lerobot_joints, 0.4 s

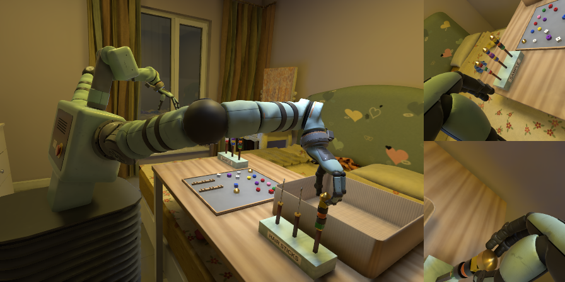R joints 53 111 -41 79 120 -128 152, 390 -686 974, -1 0 -100, -49 -87 0, 29, tips 12 18 104, 18 60 105, 3 60 105. L joints -15 135 46 95 154 -63 6, 530 240 1078, 0 0 -100, -77 64 0, 81, tips 13 10 103, 18 -89 104, 3 -90 105. Torso joints 139. Base. Camera -140 -858 1209, 66 71 -23, 74 -67 5
{"right_j1.pos": 52.8, "right_j2.pos": 111.0, "right_j3.pos": -41.2, "right_j4.pos": 78.8, "right_j5.pos": 120.5, "right_j6.pos": -128.0, "right_j7.pos": 151.6, "right_grip.pos": 36, "right_thumb_x.pos": 11.8, "right_thumb_y.pos": 18.4, "right_thumb_z.pos": 104.3, "right_index_x.pos": 18.4, "right_index_y.pos": 59.9, "right_index_z.pos": 105.2, "right_middle_x.pos": 3.0, "right_middle_y.pos": 60.0, "right_middle_z.pos": 105.1, "left_j1.pos": -15.5, "left_j2.pos": 135.4, "left_j3.pos": 45.6, "left_j4.pos": 95.4, "left_j5.pos": 153.5, "left_j6.pos": -62.8, "left_j7.pos": 5.8, "left_grip.pos": 100, "left_thumb_x.pos": 12.8, "left_thumb_y.pos": 10.3, "left_thumb_z.pos": 103.3, "left_index_x.pos": 17.8, "left_index_y.pos": -89.0, "left_index_z.pos": 104.3, "left_middle_x.pos": 3.4, "left_middle_y.pos": -89.5, "left_middle_z.pos": 105.2, "t1.pos": 139.1, "forward.pos": 0.0, "left.pos": 0.0, "turn_left.pos": 0.0}

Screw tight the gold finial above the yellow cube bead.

{"right_j1.pos": 50.5, "right_j2.pos": 117.5, "right_j3.pos": -44.6, "right_j4.pos": 84.5, "right_j5.pos": 115.2, "right_j6.pos": -110.8, "right_j7.pos": 135.7, "right_grip.pos": 38, "right_thumb_x.pos": 12.7, "right_thumb_y.pos": 17.7, "right_thumb_z.pos": 104.3, "right_index_x.pos": 17.4, "right_index_y.pos": 60.9, "right_index_z.pos": 105.2, "right_middle_x.pos": 3.0, "right_middle_y.pos": 60.8, "right_middle_z.pos": 105.0, "left_j1.pos": -15.2, "left_j2.pos": 135.2, "left_j3.pos": 45.6, "left_j4.pos": 95.6, "left_j5.pos": 153.4, "left_j6.pos": -62.9, "left_j7.pos": 5.9, "left_grip.pos": 100, "left_thumb_x.pos": 12.8, "left_thumb_y.pos": 10.3, "left_thumb_z.pos": 103.3, "left_index_x.pos": 17.8, "left_index_y.pos": -89.0, "left_index_z.pos": 104.3, "left_middle_x.pos": 3.4, "left_middle_y.pos": -89.5, "left_middle_z.pos": 105.2, "t1.pos": 139.0, "forward.pos": 0.1, "left.pos": 0.0, "turn_left.pos": 0.0}
